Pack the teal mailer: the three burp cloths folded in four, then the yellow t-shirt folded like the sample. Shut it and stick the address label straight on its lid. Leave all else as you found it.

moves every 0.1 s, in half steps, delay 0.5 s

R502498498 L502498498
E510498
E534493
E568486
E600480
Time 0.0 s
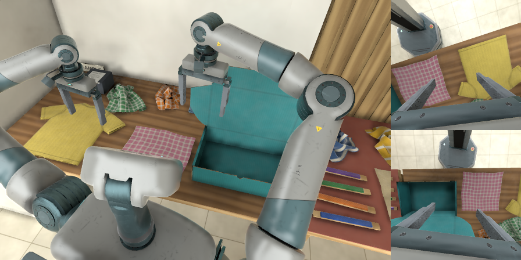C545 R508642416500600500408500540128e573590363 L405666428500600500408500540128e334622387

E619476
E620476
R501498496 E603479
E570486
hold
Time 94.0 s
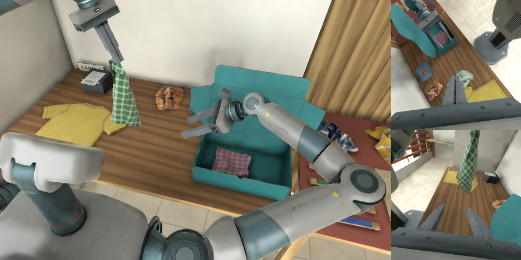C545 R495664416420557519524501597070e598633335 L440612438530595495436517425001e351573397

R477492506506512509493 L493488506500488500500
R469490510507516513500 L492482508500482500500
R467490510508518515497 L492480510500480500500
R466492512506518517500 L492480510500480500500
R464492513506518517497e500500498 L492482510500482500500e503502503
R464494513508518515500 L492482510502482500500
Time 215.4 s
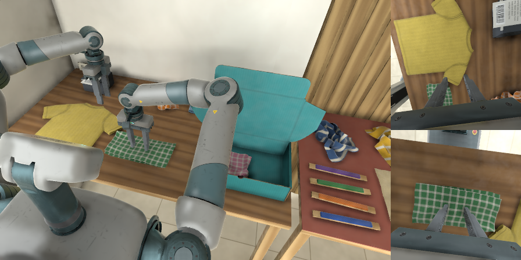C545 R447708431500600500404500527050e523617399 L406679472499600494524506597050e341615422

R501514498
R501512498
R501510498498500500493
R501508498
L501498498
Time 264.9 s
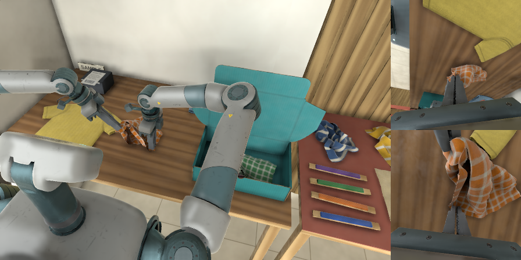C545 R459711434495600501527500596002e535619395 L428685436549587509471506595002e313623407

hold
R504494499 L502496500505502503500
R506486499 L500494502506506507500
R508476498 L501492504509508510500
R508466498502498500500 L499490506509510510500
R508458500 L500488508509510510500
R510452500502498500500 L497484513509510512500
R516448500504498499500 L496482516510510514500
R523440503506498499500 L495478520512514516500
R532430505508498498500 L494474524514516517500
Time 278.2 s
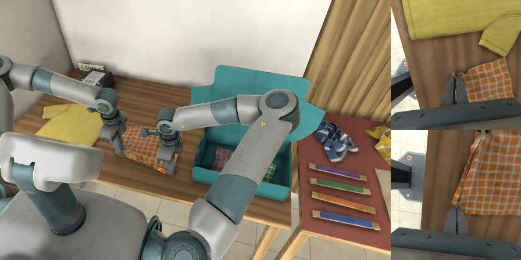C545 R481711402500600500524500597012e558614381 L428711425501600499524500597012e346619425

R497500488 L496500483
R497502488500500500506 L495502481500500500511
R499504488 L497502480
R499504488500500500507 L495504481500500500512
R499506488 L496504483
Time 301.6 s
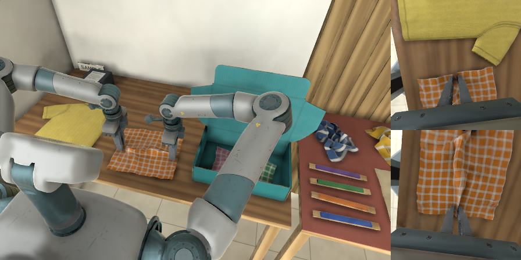C545 R483711421500600500519500598015e555619385 L427711432500600500517500599015e346621426

hold
hold
R500508498498498500503
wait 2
R501508496500500500497
hold
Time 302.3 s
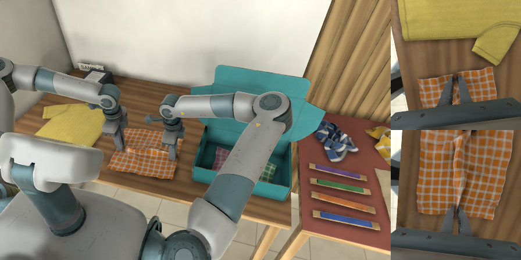C545 R483711421500600500519500598012e555619385 L427711432500600500517500599015e346621426

hold
hold
hold
hold
R501508496498500500497 L500506498498500500494
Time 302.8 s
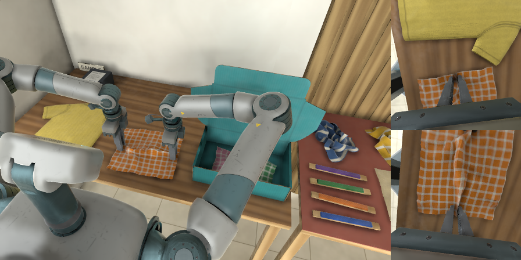C545 R483711421500600500519500598012e555619385 L427711432500600500517500599015e346621426

R501508496498500500505
hold
hold
R501508498500500500490 L499508496500500500495
hold
L500506498
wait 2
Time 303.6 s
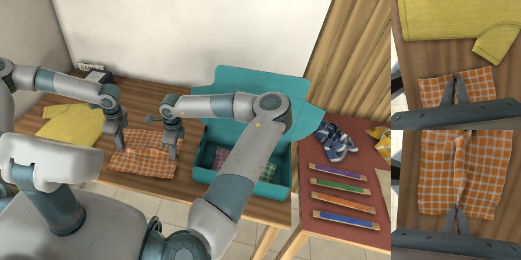C545 R483711421500600500519500598008e555619385 L427711432500600500517501599008e346622426

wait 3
R500488498498502500500 L498488499498502500500
R499470496 L498468499
R499452496500504500500 L496452499500504500500
R499444496 L495444497
R497446495 L495446497502504500500
R497448497500502500500 L496448499
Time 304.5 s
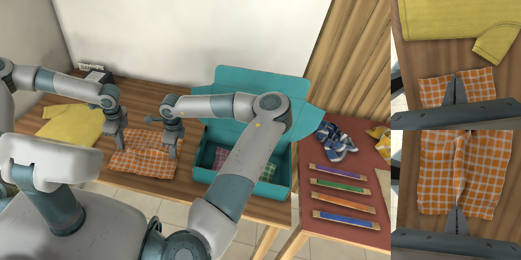C545 R483711421500600500519500598002e555619385 L427711432500600499517501599002e345622426

R495452497 L494450501e493474489
R495450497 L494450499e495474489
R495450495500502498500 L493450498500502500500e491476488
R492450494 L493450496e491480488
R492452494500502500500 L491452496e491482488
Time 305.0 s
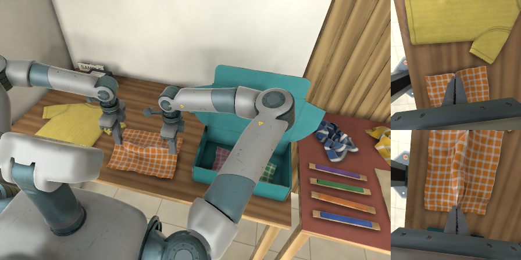C545 R482701420500600500521500598002e555614383 L426701432500600500519500598002e343617423

R492452492 L490450494498502500500e491480488
R490450484500502500500 L486450487
R487448472 L487448479500504500500
R484452461500504500500e492466485 L484452467500506500500
R481458455e494468485 L482458459500506500500
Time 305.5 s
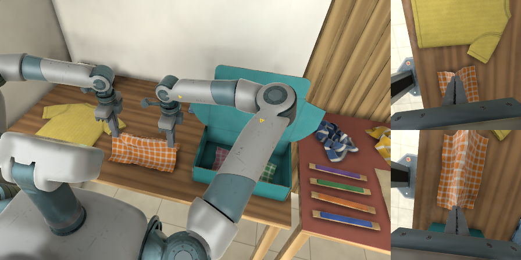C545 R481691420501600499522500598002e554608381 L424691432500600500520500598002e341612420

R483472455e495474487 L484472459
R486484458 L486484460
R489494462 L489492464
R491496463 L489496466
R491498463 L489498466
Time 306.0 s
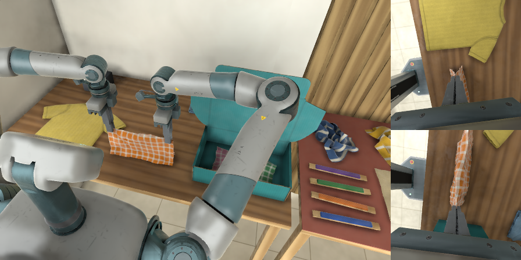C545 R478680414500600500524500597002e553601378 L421680427501600499523500597002e337607416

R491498465 L492498467
R494498475 L494498475
hold
hold
hold
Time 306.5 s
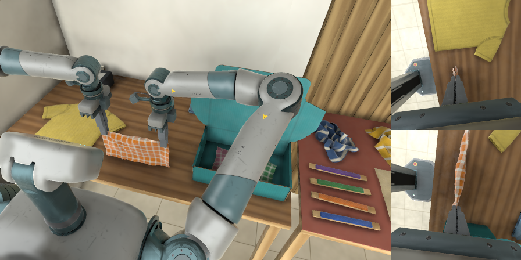C545 R475679407500600500524500597002e553598376 L418679421500600499524501597002e334606414

hold
hold
hold
hold
hold
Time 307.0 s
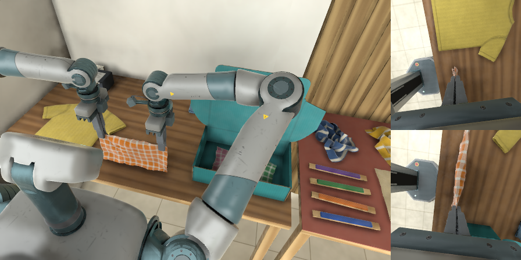C545 R474679404500600499524501597002e553597375 L418679418500600499524501597002e333606413

hold
hold
hold
hold
hold
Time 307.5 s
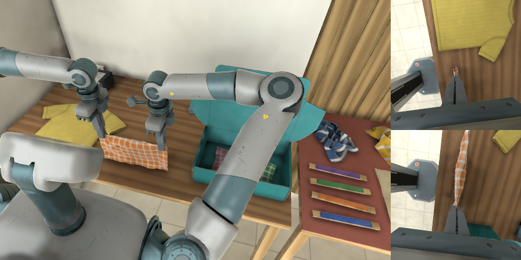C545 R474679404500600499524501597002e553597375 L418679418500600499524501597002e333606413

hold
hold
hold
hold
hold
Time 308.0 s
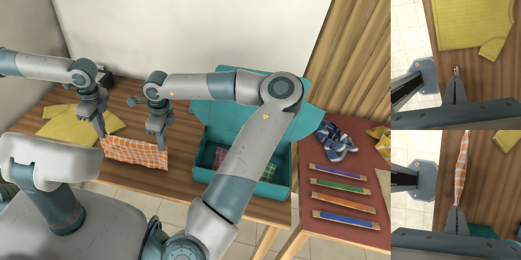C545 R474679404500600499524501597002e553597375 L418679418500600499524501597002e333606413

hold
hold
hold
hold
hold
